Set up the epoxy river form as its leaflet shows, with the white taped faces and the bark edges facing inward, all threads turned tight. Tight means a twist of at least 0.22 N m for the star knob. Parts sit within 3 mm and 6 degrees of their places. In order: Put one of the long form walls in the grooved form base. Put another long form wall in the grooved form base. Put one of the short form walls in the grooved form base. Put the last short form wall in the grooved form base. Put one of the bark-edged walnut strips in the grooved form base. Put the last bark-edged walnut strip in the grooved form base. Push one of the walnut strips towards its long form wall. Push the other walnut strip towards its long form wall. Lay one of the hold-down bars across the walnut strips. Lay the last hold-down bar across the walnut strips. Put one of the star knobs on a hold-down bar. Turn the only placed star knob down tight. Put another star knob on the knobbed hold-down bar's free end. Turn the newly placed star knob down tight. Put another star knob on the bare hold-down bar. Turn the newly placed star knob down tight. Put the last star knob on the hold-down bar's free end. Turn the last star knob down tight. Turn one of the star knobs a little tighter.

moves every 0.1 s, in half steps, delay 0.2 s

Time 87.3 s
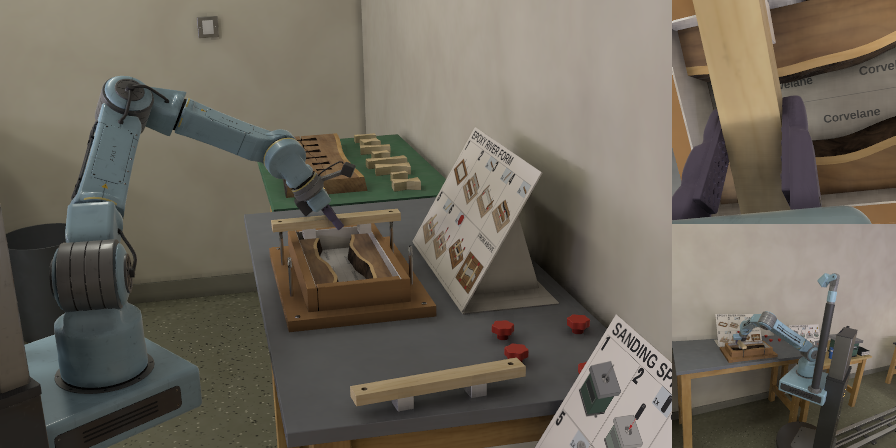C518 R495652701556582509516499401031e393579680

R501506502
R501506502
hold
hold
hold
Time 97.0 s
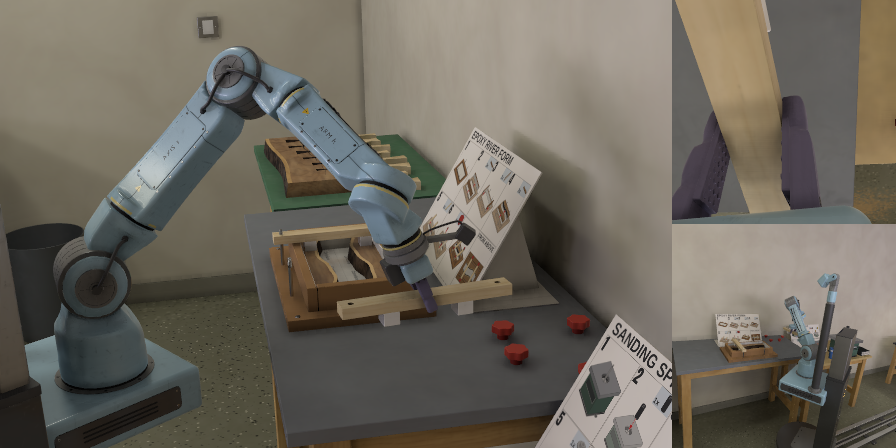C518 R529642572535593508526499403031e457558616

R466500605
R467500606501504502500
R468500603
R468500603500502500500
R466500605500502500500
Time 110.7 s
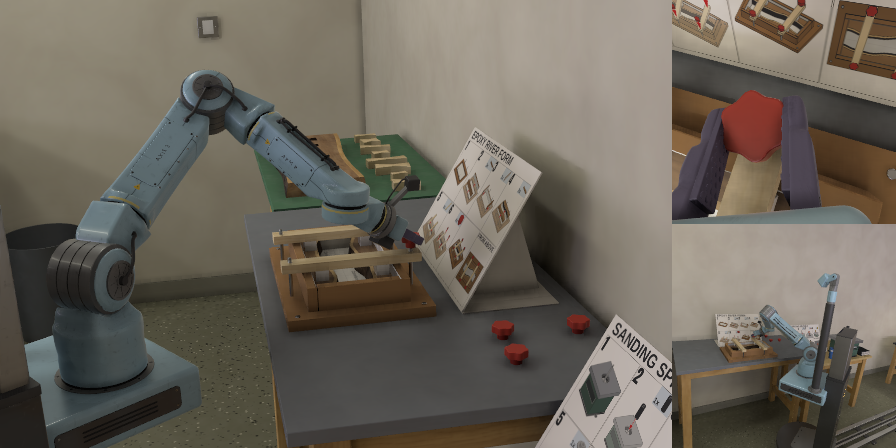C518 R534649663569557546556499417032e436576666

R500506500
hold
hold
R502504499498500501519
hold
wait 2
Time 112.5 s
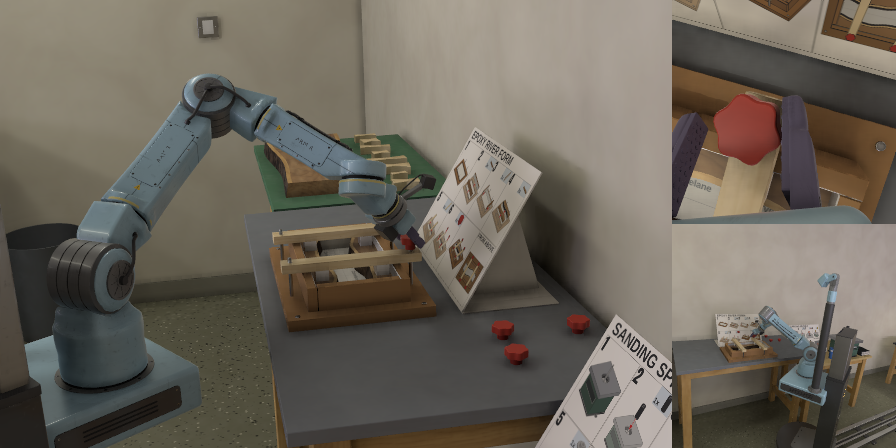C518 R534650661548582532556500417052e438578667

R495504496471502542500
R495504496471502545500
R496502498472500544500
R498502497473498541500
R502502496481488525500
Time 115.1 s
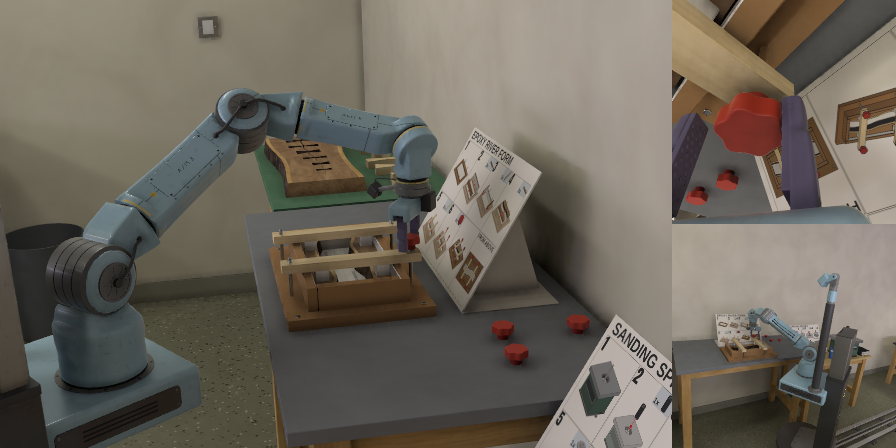C518 R532652669500600500543500590045e452585661

R501500502
hold
R501500502500504500500e497508507
R505502497500536500500e500516510
R508502494500576500500
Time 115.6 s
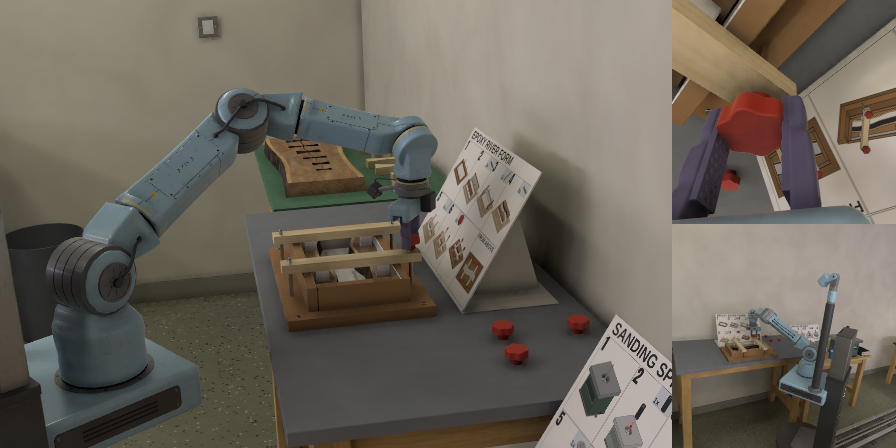C518 R531652669500600500544500590032e452585662

R508502490500596500500
R506502488500600500500
R505502487500598500500
R502502486500602500500
R500502486500604500500
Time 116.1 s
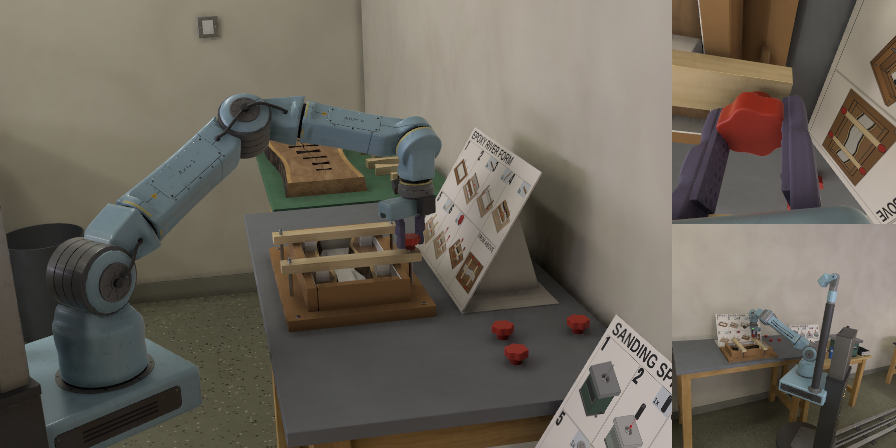C518 R533652666500600499594500535032e453587662

R495502486500604500500
R494502487500604500500e494506509
R492502489498604501500
R489502491498602501500
R487502492500604500500
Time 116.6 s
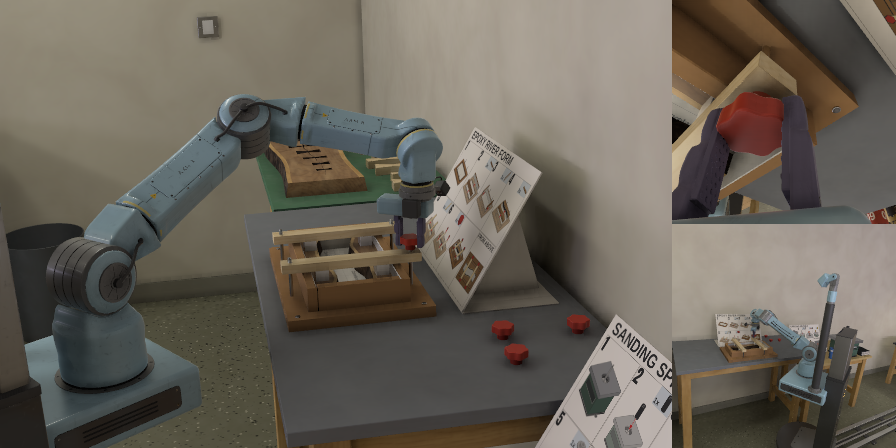C518 R533652663500600500581500441032e452588663

R487502495500604500500
R486502498498604501500
R486502500500604500500
R485502503500602500500e488504514
R487502506500600500500
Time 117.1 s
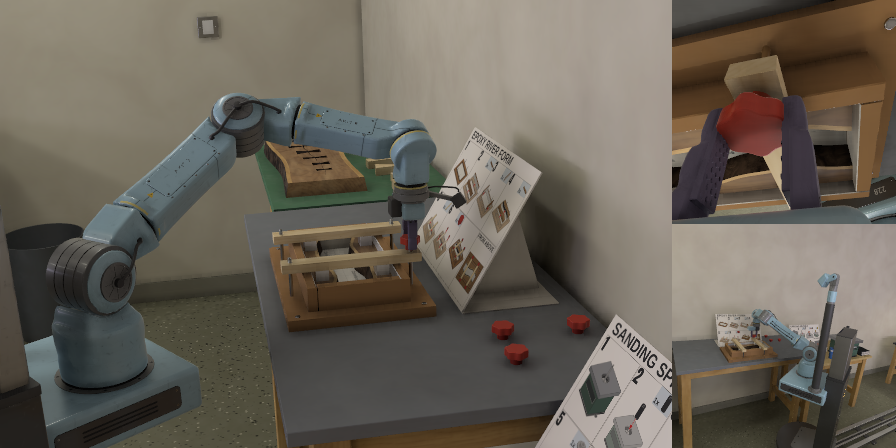C518 R529652661500600500496500400032e449587665

R489502508500598500500
R490502510500598500500
R492502510500598500500
R494502512501594502500
R496502512500594500500
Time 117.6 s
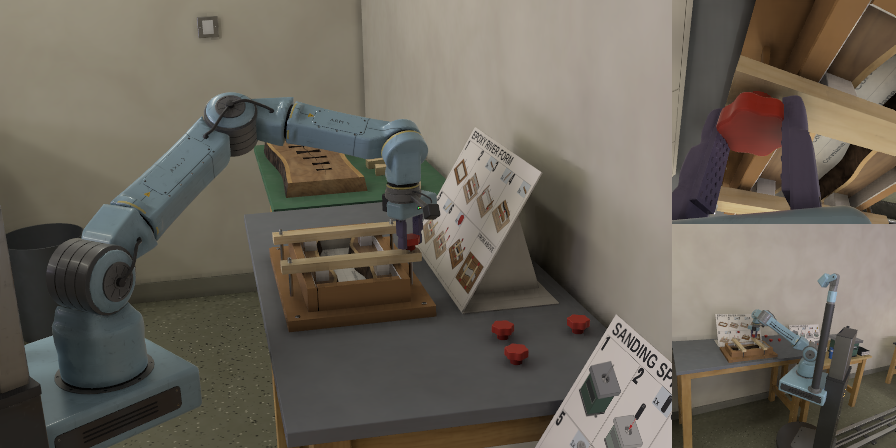C518 R526652663500600500416500445032e446587668

R499502513500596500500e497512510
R502502513500594500500
R504502512500594500500
R505502511500592500500
R505502507500566500500
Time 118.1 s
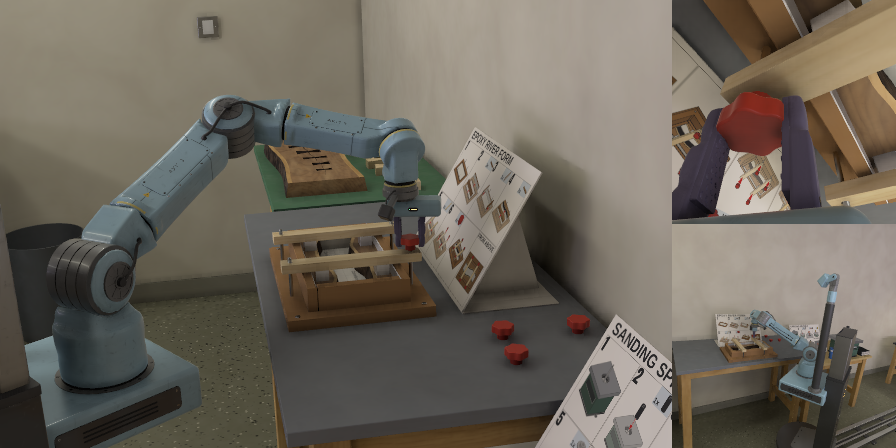C518 R526652666501600500405501532032e445589669

R502502503500530500500
hold
hold
R500502500500500500519
hold
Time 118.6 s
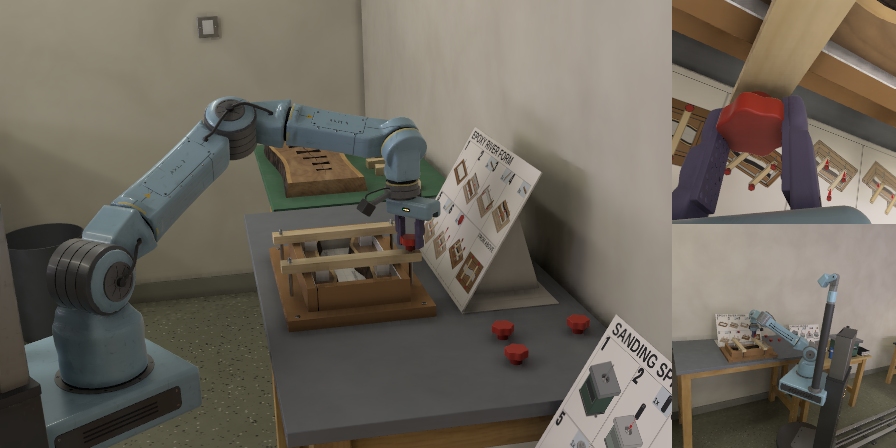C518 R527652668501600500424501565032e446589669

hold
hold
R497500500500496500500
R491500501500482500500
R485498503500464500500
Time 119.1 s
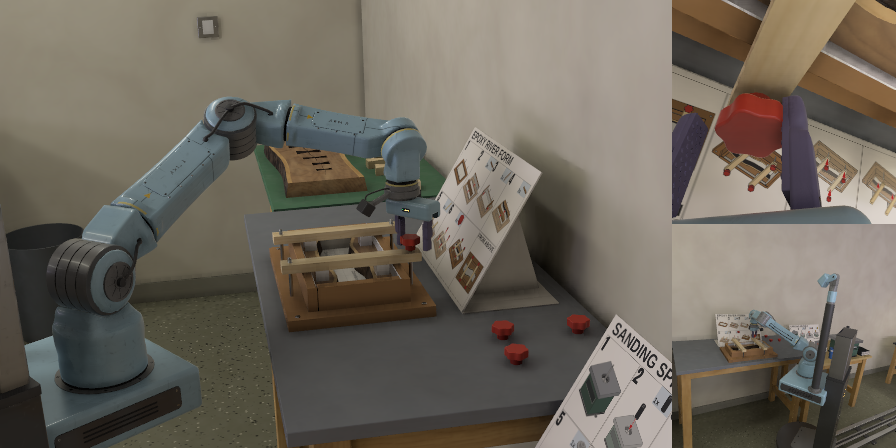C518 R526652668501600500424501565052e445589669

R486498498500440500500
R491498487500420500500e492494503
R495498482500410500500e497496500
R499500481500410500500e500496497
R501500480500410500500e505494494
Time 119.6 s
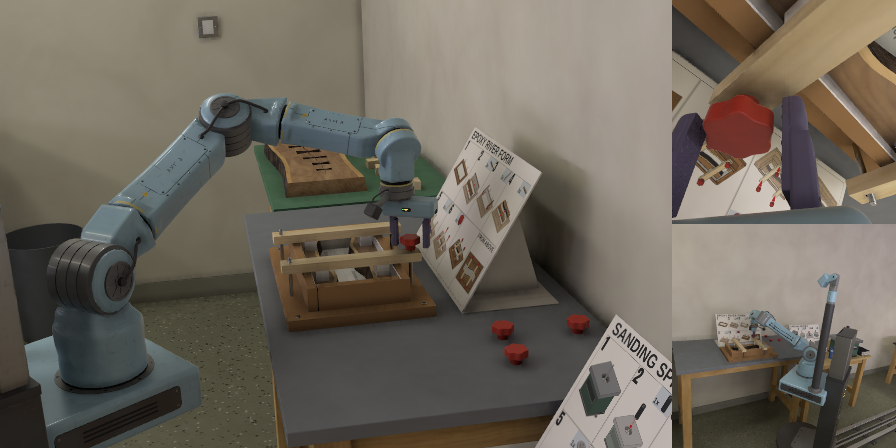C518 R523652666500600500402500518052e443588670

R505500479500408500500e509494491
R509500481500406500500e512496489
R513500484500406500500e515500490
R514500485501404502500e516502488
R518500487501400502500
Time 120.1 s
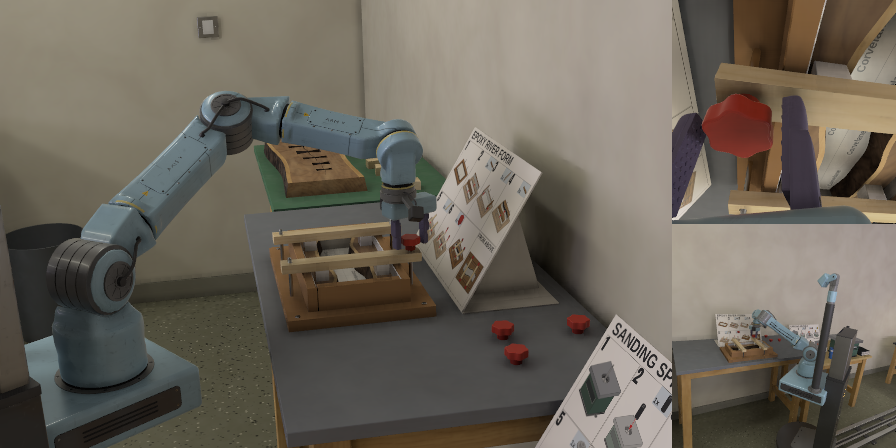C518 R525652661500600500423500436052e445586668

R521500492500398500500
R521500495500396500500
R522500499500398500500
R522500504500398500500
R521502509500394500500e519510492
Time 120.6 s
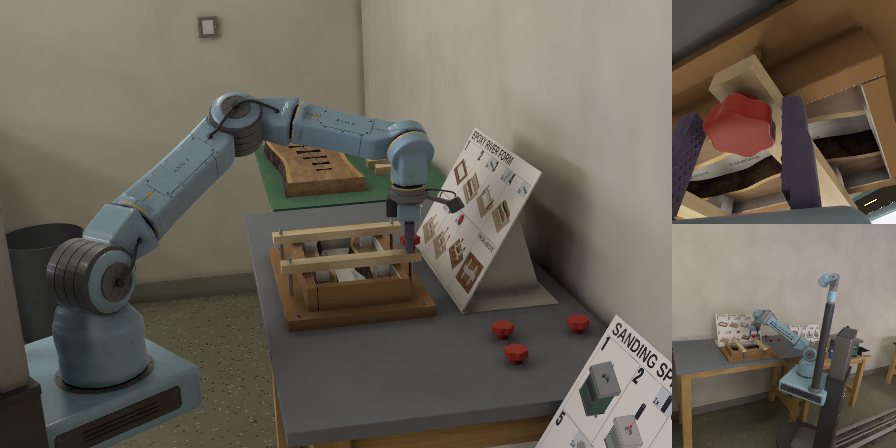C518 R530652659499600499509499400052e451587664

R519500513501394502500e517512493
R516500516501392502500
R513500518502392499500
R508500521500394500500e508484480
R502500523500394500500e509474474
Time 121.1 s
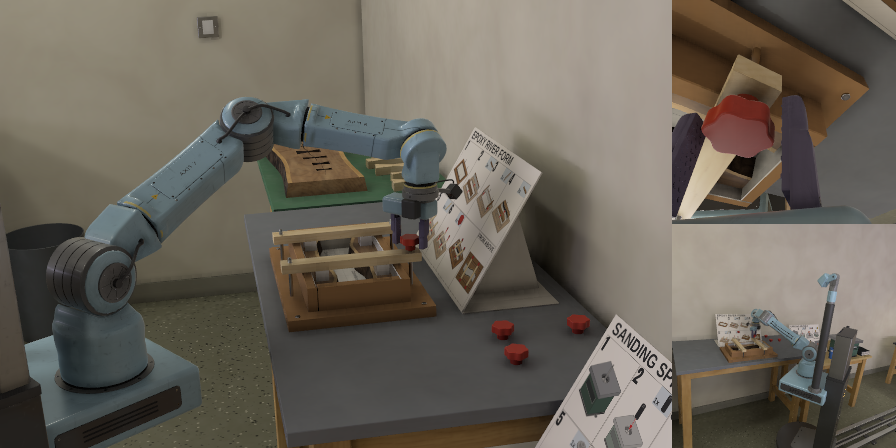C518 R535652662499600499589500455052e455589661

R496498515500414500500
R487500509500440500500
R486500505500466500500
hold
hold
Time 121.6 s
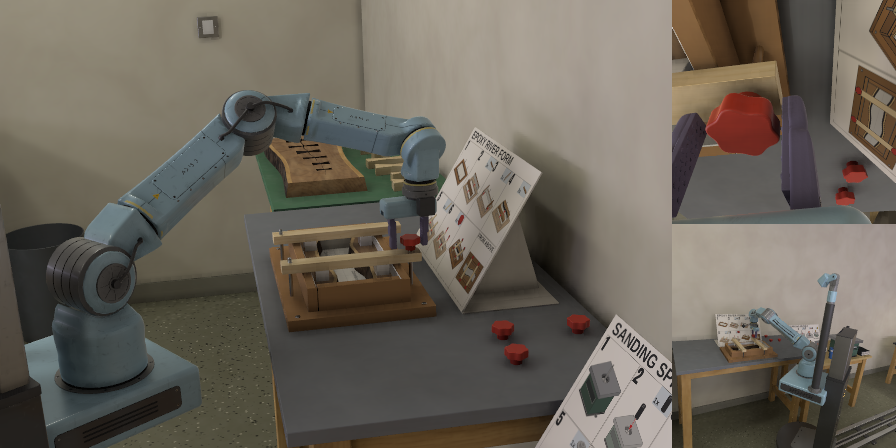C518 R534652666500600499595500531052e454584659

R500500500500502500460
R500500500500500500460
R500500500500500500460
R500500500500500500460
hold
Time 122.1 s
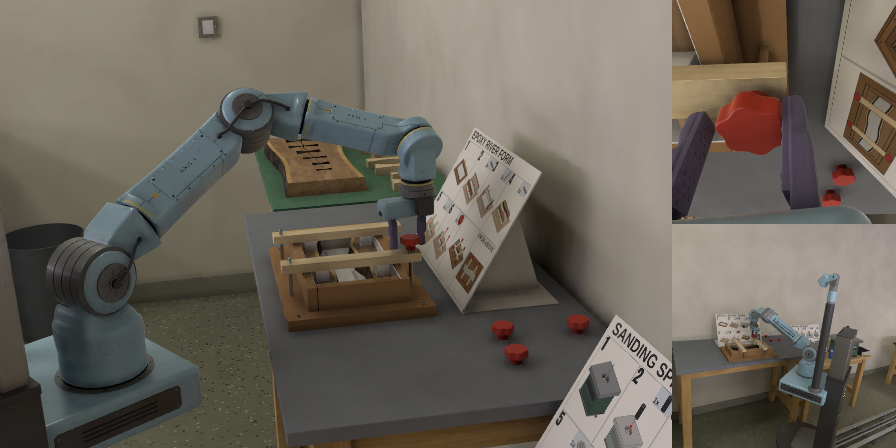C518 R534652666500600499594500533035e454584659

hold
R500500500500502500500
R500502497500532500500
R500502490500574500500
R498502487500598500500
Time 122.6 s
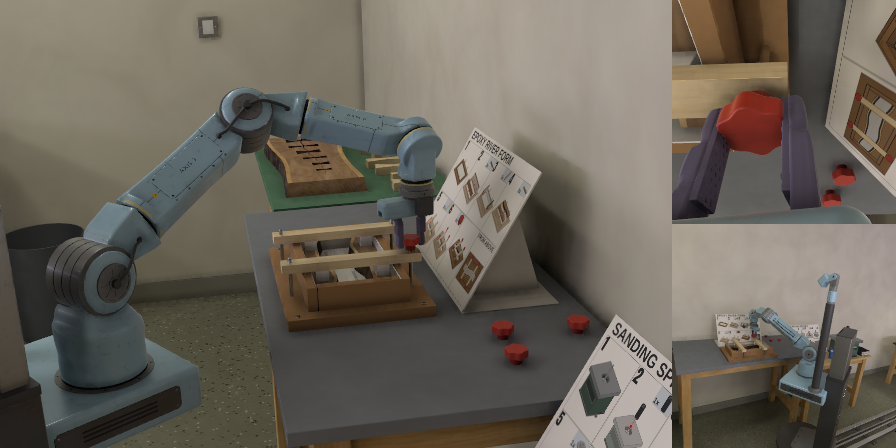C518 R533652666500600499596500529032e454584659

R495502486500606500500
R494502487500604500500
R492502489500602500500
R489502491500604500500
R487502492500604500500
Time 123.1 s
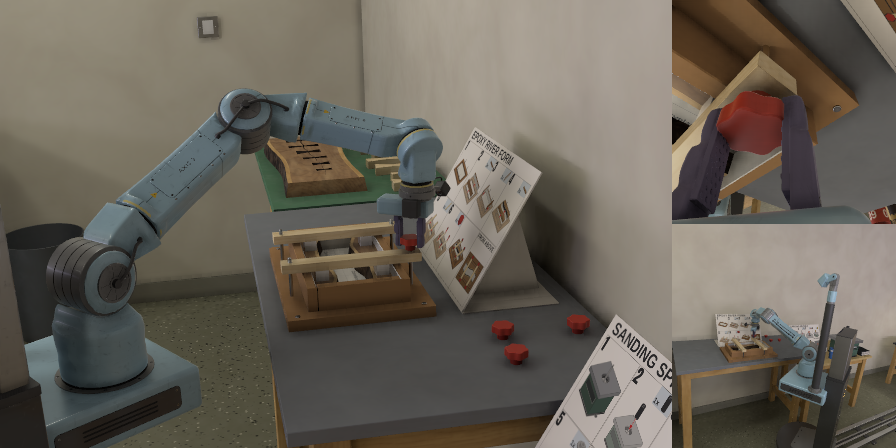C518 R533652662500600499581500441032e453584660

R487502495500604500500e485508518
R486502498500602500500e485512520
R486502500500600500500
R486502505500600500500
R487502506500600500500
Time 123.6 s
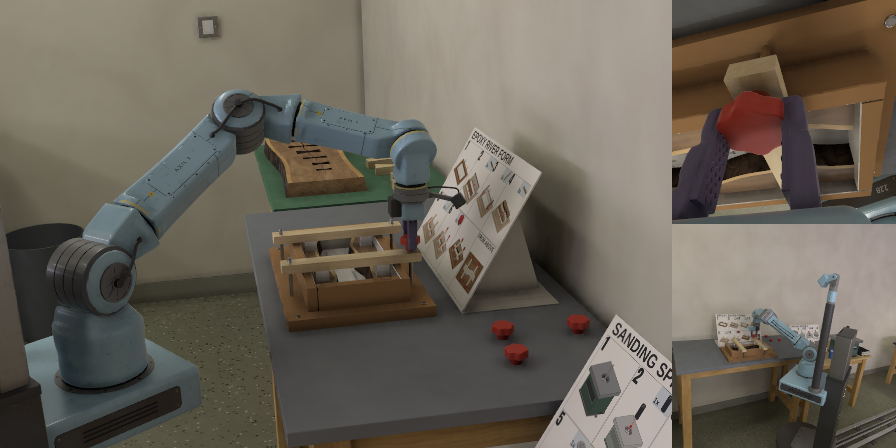C518 R529652661499600500496500400032e449585664

R489502508500598500500
R491502509500596500500
R492502510500596500500
R494502512500596500500
R496502512500596500500e495512513
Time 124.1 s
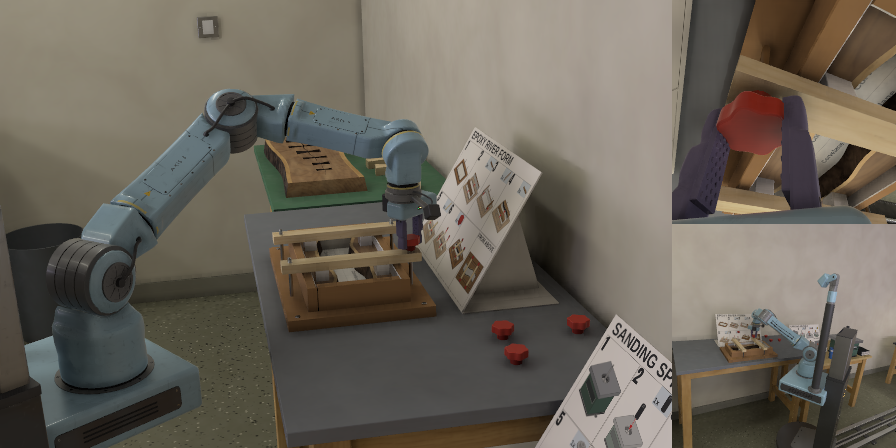C518 R526652663500600500417500444032e446585666

R499502513500592500500
R501502512500592500500
R504502512500590500500
R505502511500592500500
R506502508500570500500
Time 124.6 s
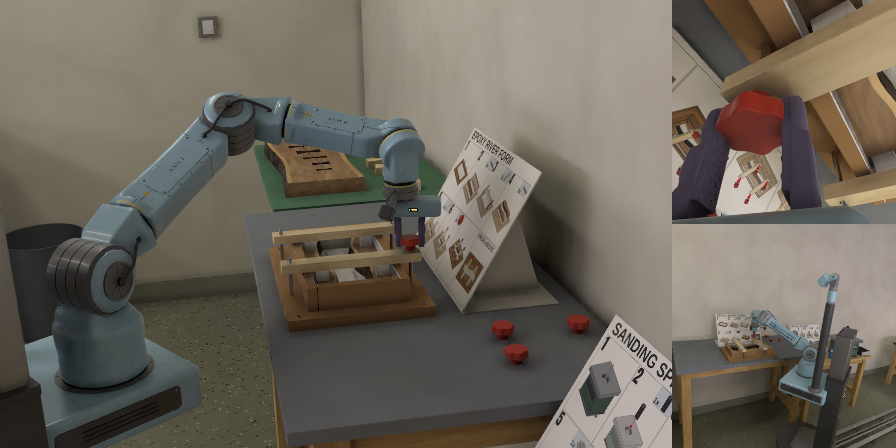C518 R526652666501600500404501530032e445587668

R502502503500534500500
hold
hold
R500502500500500500519
hold
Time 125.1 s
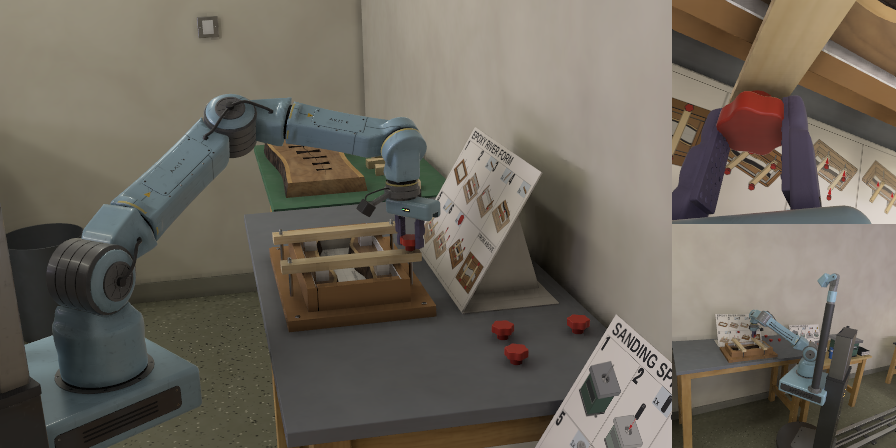C518 R527652668501600500424501565032e446588668

hold
hold
R499500498500496500500
R491500501500484500500
R483500504500466500500
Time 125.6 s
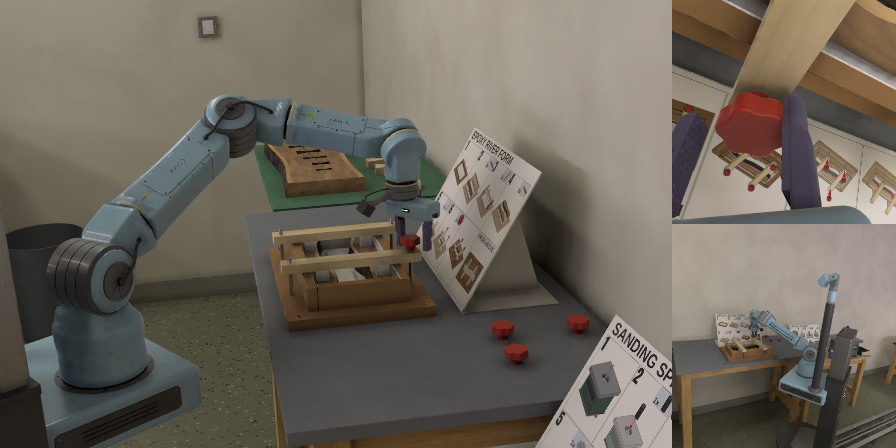C518 R526652668501600500424501565052e446588668

R484498499500440500500
R491500487500420500500e494496502
R496500481500412500500
R498500480500410500500
R501500480500408500500
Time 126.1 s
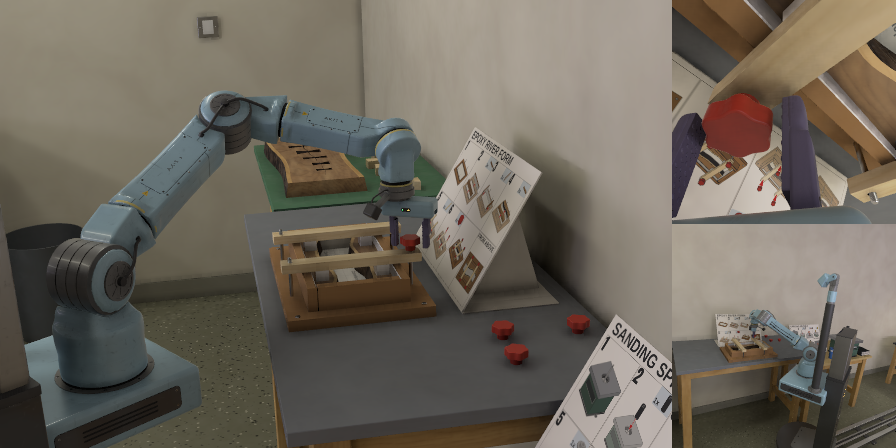C518 R523652666500600500402500520052e443586669

R505500479500406500500
R509500481500408500500e515464462
R512500482500404500500e523444439
R516498484500402500500e525460448
R518498490500400500500
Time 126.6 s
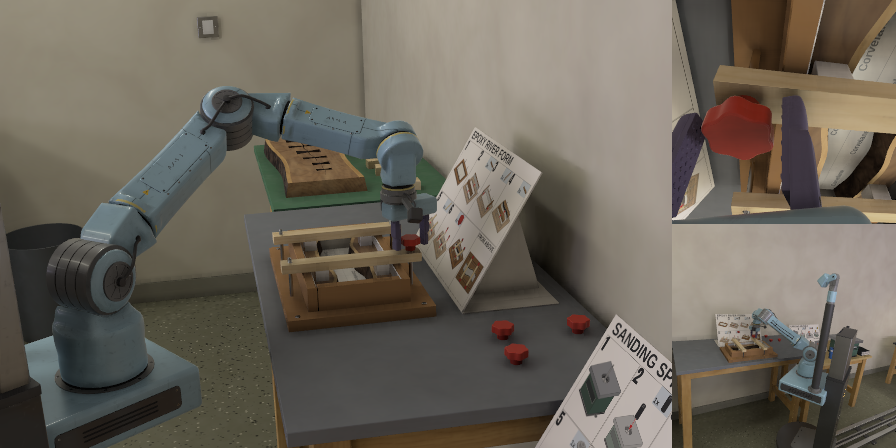C518 R525652661500600500422500437052e447579661

R520500493500400500500
R521500495500398500500
R523500498500394500500
R522500504500392500500
R521500509500392500500
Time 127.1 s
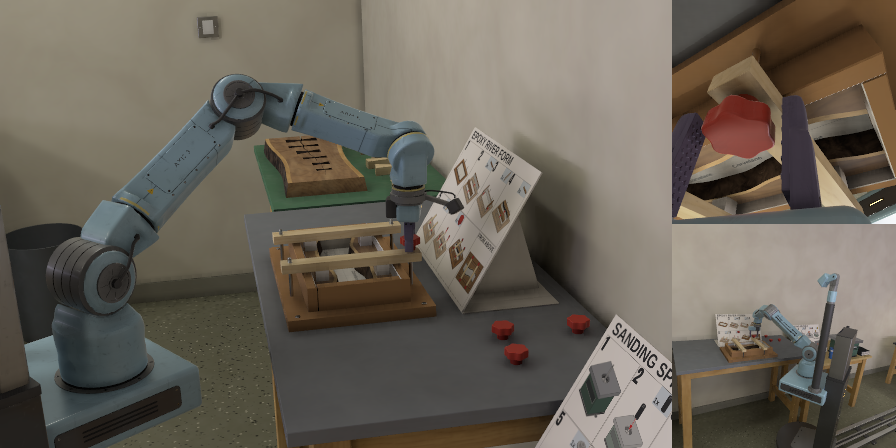C518 R530652659499600499508499400052e453577654

R519500513501392502500
R516500516501392502500
R513500518500388500500
R509500523500388500500
R504500524500394500500
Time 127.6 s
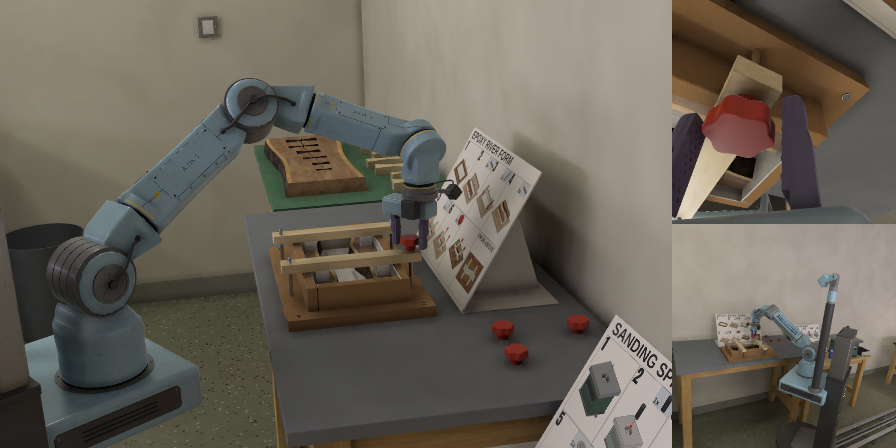C518 R535652662500600499590500456052e458578650

R494502516500416500500
R485500506500444500500
R487500502500468500500
R494498502
R498500501
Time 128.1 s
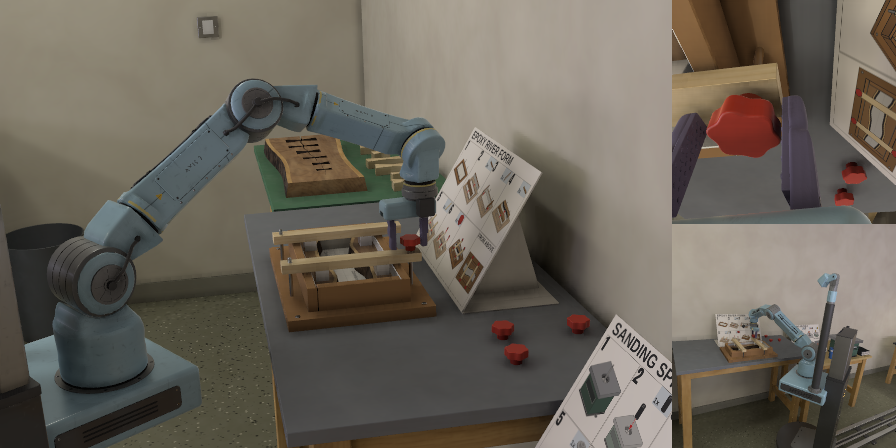C518 R534652666500600499595500531052e457577648

hold
R500500500500500500460
R500500500500500500460
R500500500500500500460
R500500500500500500463
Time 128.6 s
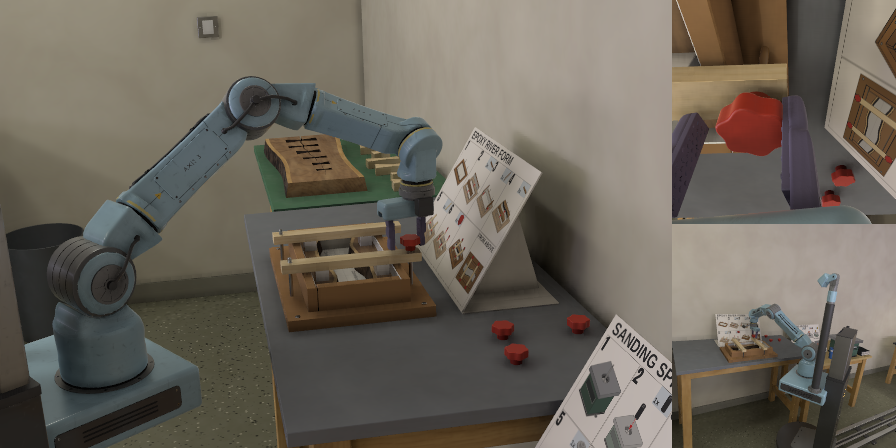C518 R533652666500600499594500533043e457576648

hold
hold
R502500499500504500500
R501500494500538500500
R501500487500582500500
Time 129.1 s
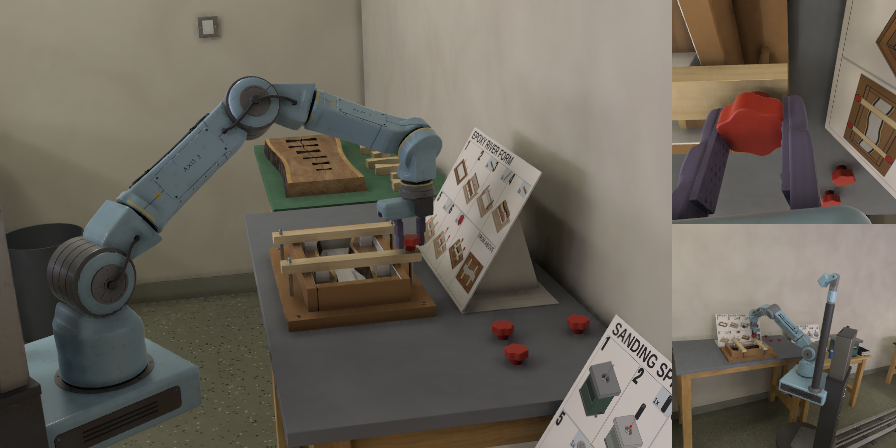C518 R533652666500600499594500533032e457576648

R498500484500606500500
R497500485500610500500
R492500486500610500500
R491500487500610500500
R489500491500606500500
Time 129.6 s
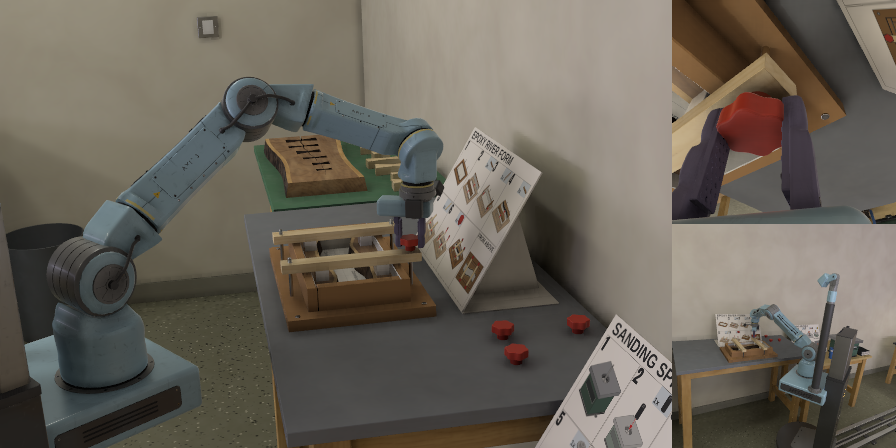C518 R533652663500600499588500453032e455578652

R487500492500606500500
R485500496500604500500
R484500499500604500500
R487500502500602500500
R486500505500600500500
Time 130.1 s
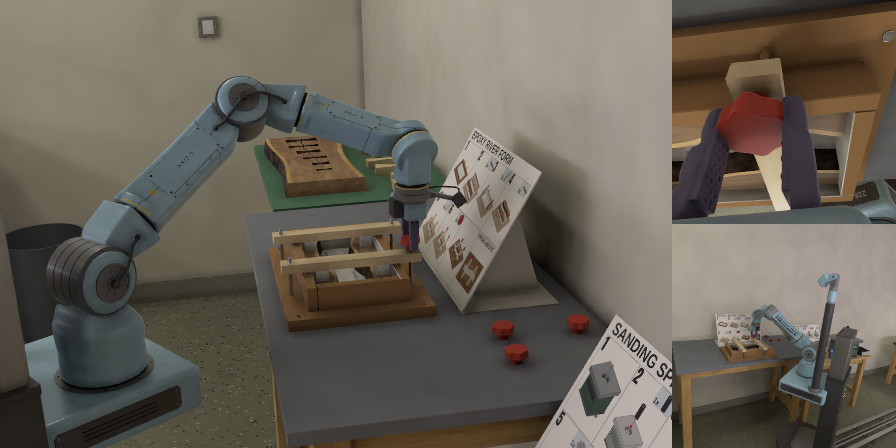C518 R530652661499600500506500400032e451578656

R487500506500602500500
R490500510500600500500
R492500510500598500500
R494500512500596500500
R496500512500596500500
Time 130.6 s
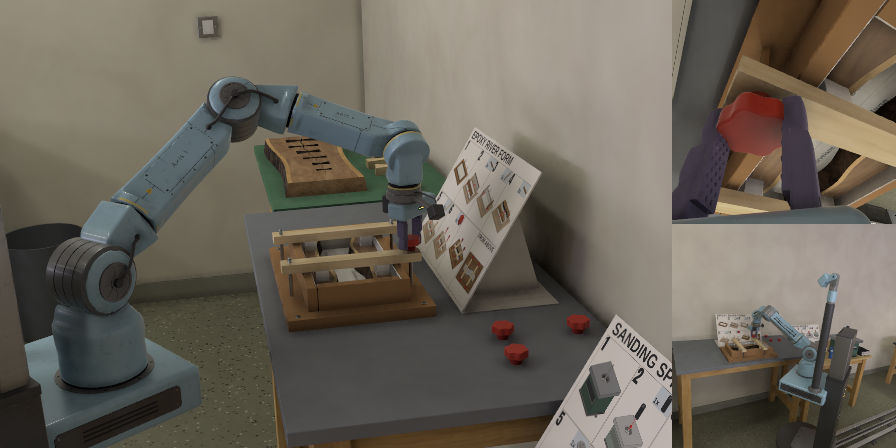C518 R526652663500600500422500438032e448579660

R499500513500596500500
R502500513500596500500
R504500512500594500500
R505500511500594500500e498528521
R506500508500582500500e498540528
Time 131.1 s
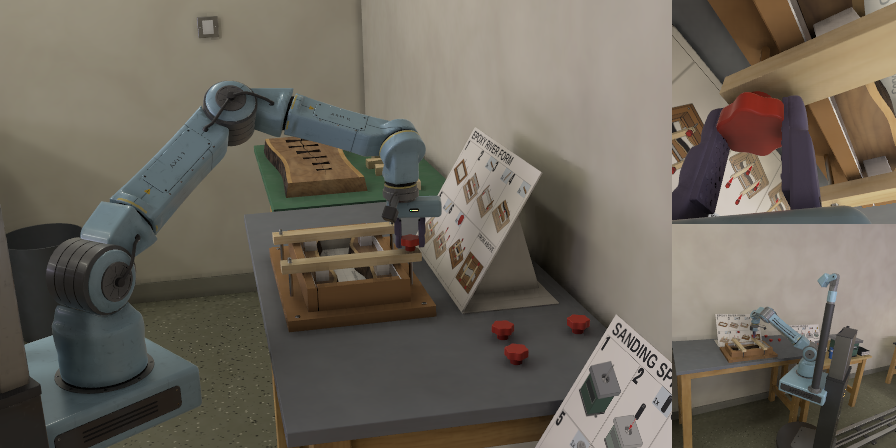C518 R526652666500600501403500524032e446582664

R503500505500544500500e500526517
hold
hold
R500500500500500500519
hold
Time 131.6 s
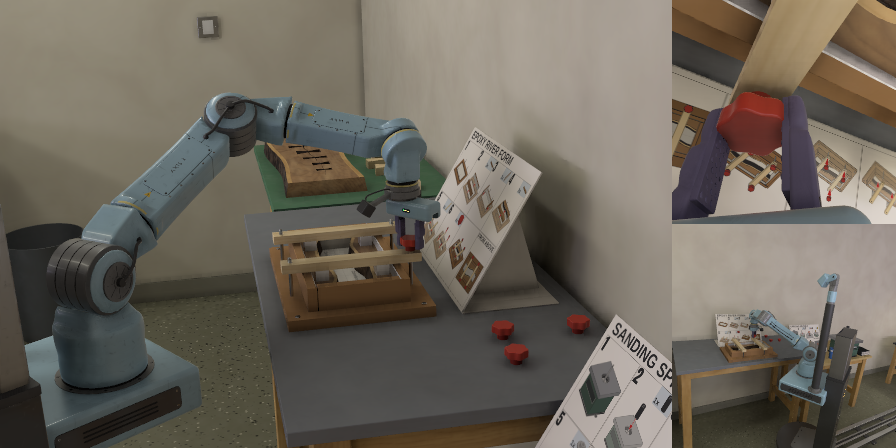C518 R526652668501600500424500565032e446587668

hold
hold
hold
R496500501500488500500
R486500505500472500500
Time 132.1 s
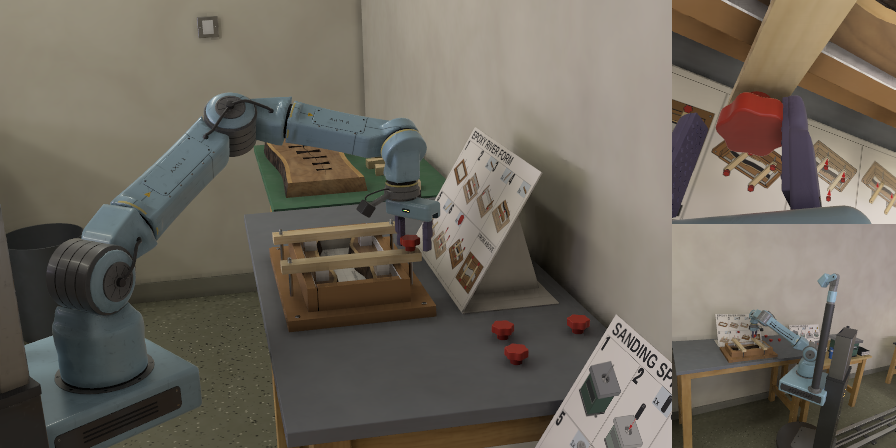C518 R526652668501600500424500565052e446587668

R484500499500450500500e488482496
R488500489500426500500e496466481
R495500482500412500500e501468477
R496500481499408498500e501478484
R499500481499408498500
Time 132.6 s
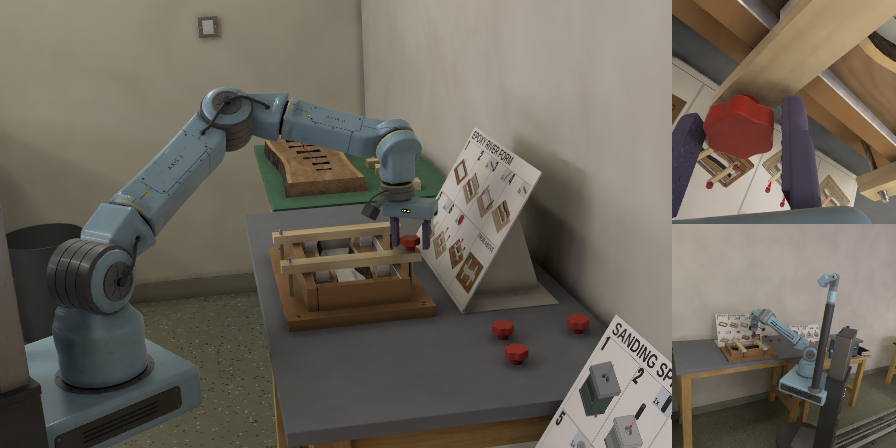C518 R524652667500600501403500525052e444582665

R503498480500408500500
R508500480500408500500
R512502482500406500500
R514500485500404500500
R515498487500402500500
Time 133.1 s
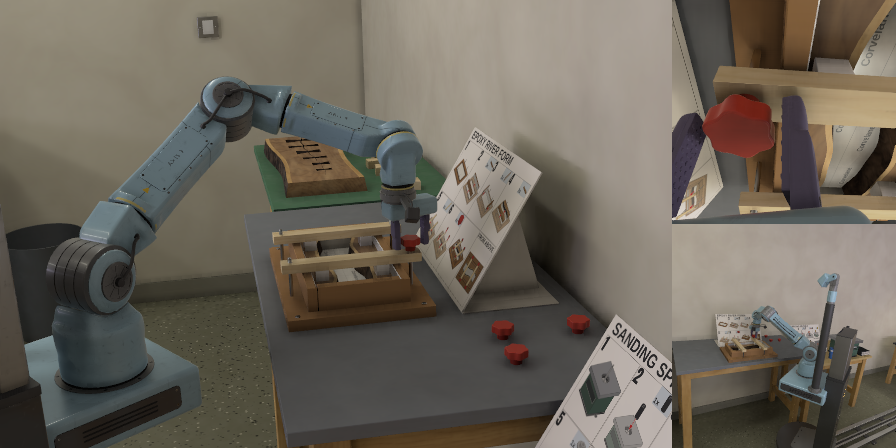C518 R525653661500600500419500441052e447578661

R519498489500398500500
R521500495500398500500
R523502498500396500500
R523500501500394500500
R522500507500392500500
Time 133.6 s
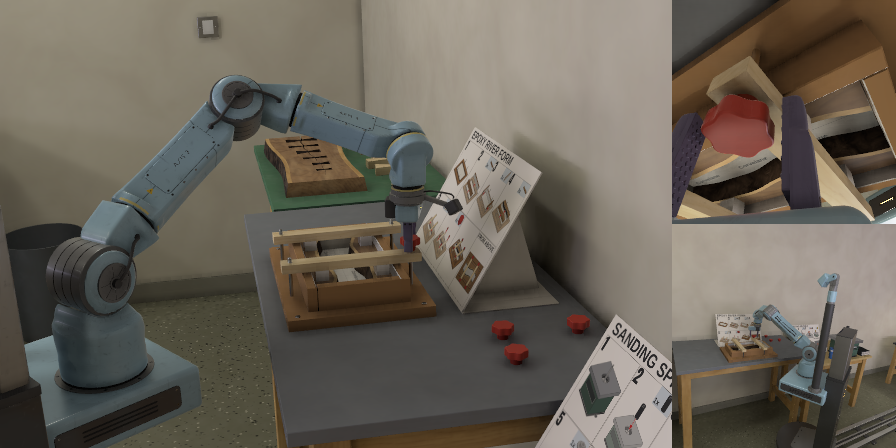C518 R530652659500600500501500400052e452578655

R521500512500394500500
R516500516500392500500
R514500520500388500500
R511500522500388500500
R504500524498392501500
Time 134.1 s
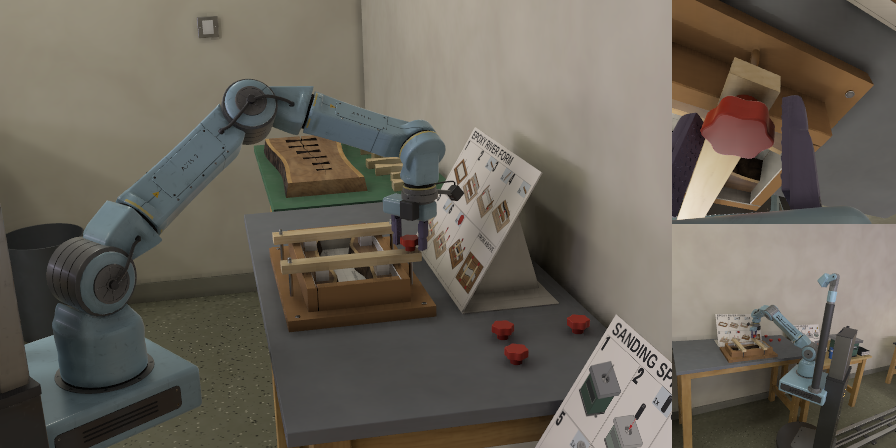C518 R535653662500600499587500451052e457579651

R495500518498408501500
R487500509500434500500
R485500503500462500500
hold
R498500501501498502500
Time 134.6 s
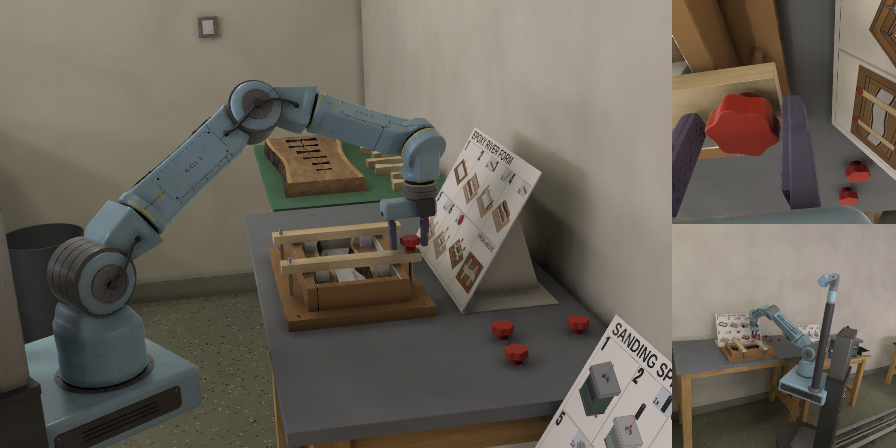C518 R534653666500600499595500530052e457577650

hold
R500500500500500500500
hold
R500500500500500500460
R500500500500500500460
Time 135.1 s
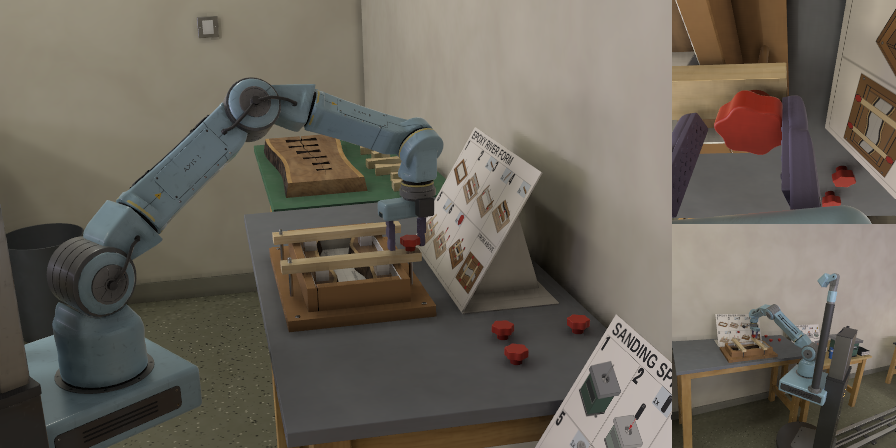C518 R534653666500600499594500533052e457577650

R500500500500500500460
R500500500500500500460
R500500500500500500466
hold
R500500497500524500500
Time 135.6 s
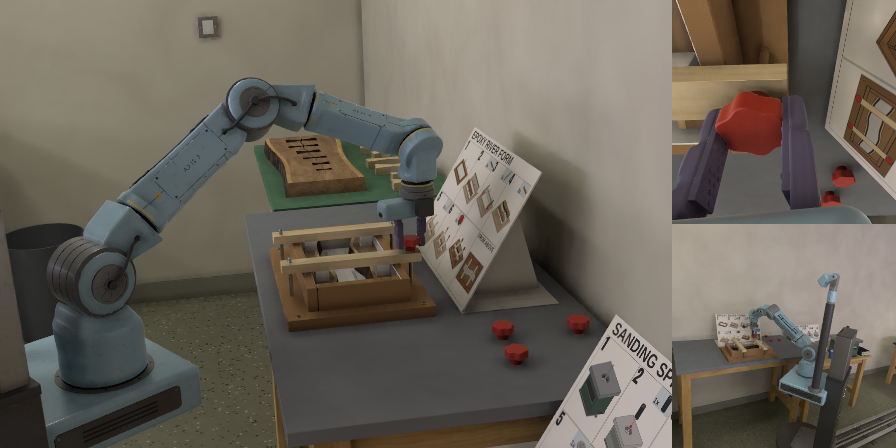C518 R533653666500600499594500533033e457577650

R501500492500568500500
R499500488500596500500
R495500486500608500500
R494500487500608500500
R492500489500606500500
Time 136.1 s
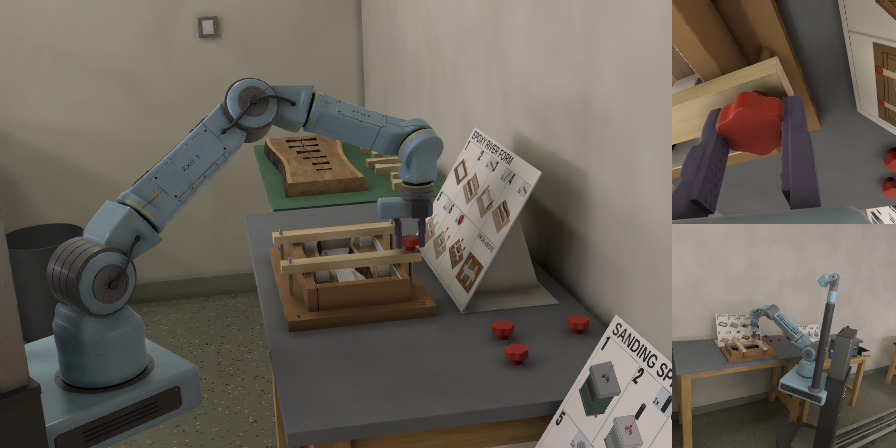C518 R533653664500600499598500480032e456578652

R489500491500604500500
R488500494500604500500
R487500495500604500500
R486500498500604500500
R486500500500606500500e482508523
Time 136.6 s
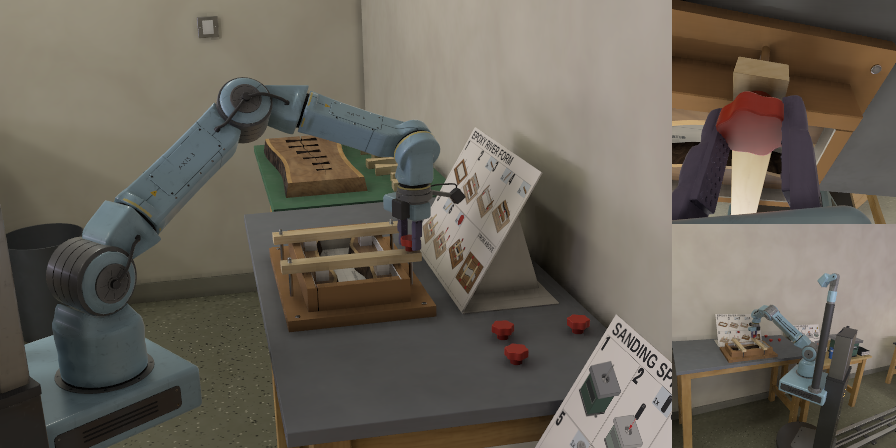C518 R531653661499600500536500407032e452578655

R486500505500602500500e481512525
R487500506500600500500
R489500508500598500500
R490500510500600500500
R494500512500600500500
